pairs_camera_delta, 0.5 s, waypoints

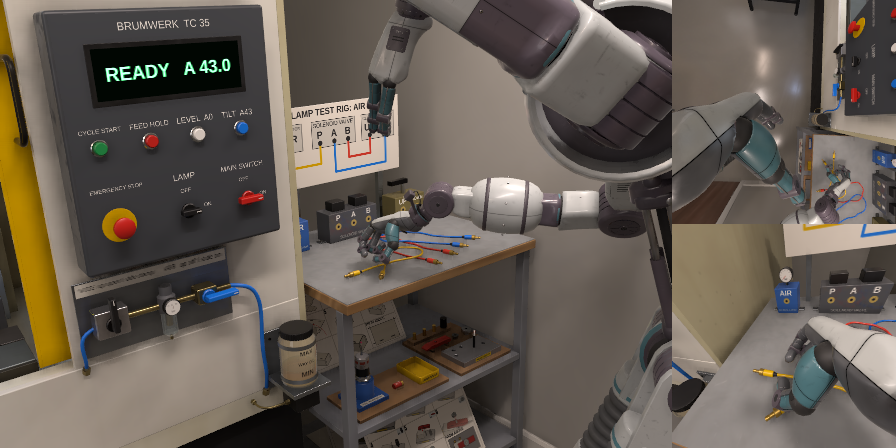R 91 99 1740, -46 88 -9, -55 -21 81, 17, tips 24 32 134, 26 85 135, 9 54 93. L 103 -241 1206, 10 43 90, 36 -86 37, 119, tips 21 14 152, 30 -130 154, 6 -130 154. Base. Camera 645, -5 -95 -29

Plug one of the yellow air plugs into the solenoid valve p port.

R: position x=-34 y=+27 z=-6 rotation rx=-0.1 ry=+0.1 rz=+0.0 grip=+1 thumb thumb_x=+0 thumb_y=+0 thumb_z=+0 index index_x=+0 index_y=-1 index_z=+1 middle middle_x=+0 middle_y=+0 middle_z=+0 | L: position x=+0 y=-1 z=+0 thumb thumb_x=+0 thumb_y=+0 thumb_z=+0 index index_x=+0 index_y=+0 index_z=+0 middle middle_x=+0 middle_y=+0 middle_z=+0 | base forward=+0 left=+0 turn_left=+0.0
